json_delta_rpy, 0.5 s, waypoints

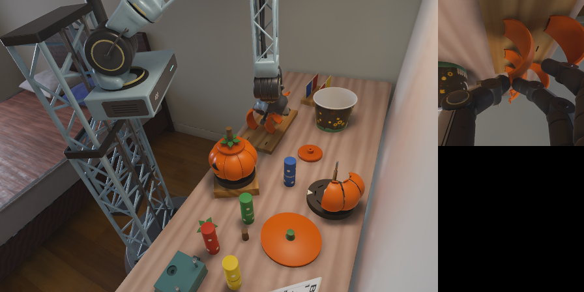R 556 216 150, 12 63 -76, -88 42 21, 0, tips 0 -13 176, 30 51 178, 0 11 175, -30 50 178. Base. Camera 510 -794 818, -17 75 -64, 99 10 -14

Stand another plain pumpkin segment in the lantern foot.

{"arm": {"position": {"x": 0.1, "y": 0.0, "z": 10.9}, "rotation": {"roll": -0.1, "pitch": 0.0, "yaw": 0.0}, "thumb": {"thumb_x": 0.0, "thumb_y": 8.1, "thumb_z": -3.0}, "index": {"index_x": 0.0, "index_y": 0.7, "index_z": 0.5}, "middle": {"middle_x": 0.0, "middle_y": -8.2, "middle_z": -3.7}, "ring": {"ring_x": 0.0, "ring_y": -0.2, "ring_z": 0.0}}}
